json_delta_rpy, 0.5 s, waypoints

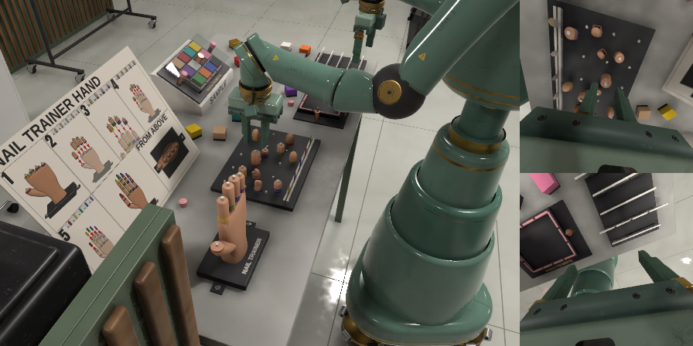R 366 -189 107, 0 0 -100, 0 -100 0, 110. L 441 323 82, 0 0 -100, 99 17 0, 30. Base. Camera 46 1017 693, 36 -65 -67, -87 -49 1

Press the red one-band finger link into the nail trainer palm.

{"right": {"position": {"x": -0.1, "y": 0.0, "z": 0.0}}, "left": {"position": {"x": -1.6, "y": 1.3, "z": -24.3}, "rotation": {"roll": 0.0, "pitch": -0.1, "yaw": 0.0}}, "base": {"forward": 0.1, "left": -0.5, "turn_left": 0.0}}
